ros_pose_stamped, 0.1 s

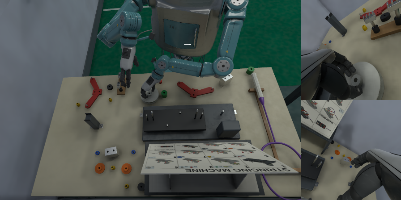R 556 -110 318, 0 0 -100, 100 0 0, 96, tips 15 -12 123, 21 106 124, 4 106 125. L 480 -84 47, 0 0 -100, -87 50 0, 36, tips 15 -21 125, 23 -72 125, 6 -72 125. Base. Camera 961 187 972, -41 -24 -88, -34 93 -9
right_pose: {position: {x: 0.5564, y: -0.1102, z: 0.3179}, orientation: {x: -0.707, y: -0.707, z: 0.000, w: 0.000}}
right_gripper: {position: 0.0960}
right_thumb: {thumb_x: 0.0150, thumb_y: -0.0120, thumb_z: 0.1231}
right_index: {index_x: 0.0212, index_y: 0.1056, index_z: 0.1243}
right_middle: {middle_x: 0.0040, middle_y: 0.1063, middle_z: 0.1253}
left_pose: {position: {x: 0.4799, y: -0.0841, z: 0.0470}, orientation: {x: 0.500, y: -0.866, z: 0.000, w: 0.001}}
left_gripper: {position: 0.0356}
left_thumb: {thumb_x: 0.0147, thumb_y: -0.0214, thumb_z: 0.1246}
left_index: {index_x: 0.0234, index_y: -0.0720, index_z: 0.1251}
left_middle: {middle_x: 0.0062, middle_y: -0.0721, middle_z: 0.1252}
base: {forward: 0.0000, left: 0.0000, turn_left: 0.000}

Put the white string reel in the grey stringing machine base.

right_pose: {position: {x: 0.5563, y: -0.1102, z: 0.3180}, orientation: {x: -0.707, y: -0.707, z: 0.000, w: 0.000}}
left_pose: {position: {x: 0.4799, y: -0.0841, z: 0.0410}, orientation: {x: 0.500, y: -0.866, z: 0.001, w: 0.000}}
left_gripper: {position: 0.0361}
left_thumb: {thumb_x: 0.0148, thumb_y: -0.0212, thumb_z: 0.1246}
left_middle: {middle_x: 0.0062, middle_y: -0.0727, middle_z: 0.1253}
